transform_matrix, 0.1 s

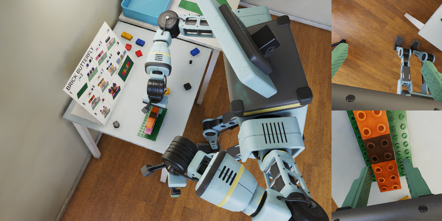R 434 -52 821, 0 0 -100, 94 -34 0, 46. L 385 355 1176, 0 0 -100, 0 -100 0, 110. Base. Camera 458 553 2023, -6 -45 -89, -100 2 5
right matrix: 0.345 0.939 -0.003 0.434 0.939 -0.345 -0.003 -0.052 -0.004 -0.001 -1.000 0.821; gripper: 0.046
left matrix: 1.000 0.002 -0.002 0.385 0.002 -1.000 0.000 0.355 -0.002 0.000 -1.000 1.176; gripper: 0.110
base: 0.000 0.000 0.000

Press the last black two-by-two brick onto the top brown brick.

right matrix: 0.344 0.939 -0.003 0.434 0.939 -0.344 -0.005 -0.052 -0.005 -0.001 -1.000 0.823
left matrix: 1.000 0.002 -0.002 0.386 0.002 -1.000 0.000 0.355 -0.002 0.000 -1.000 1.176
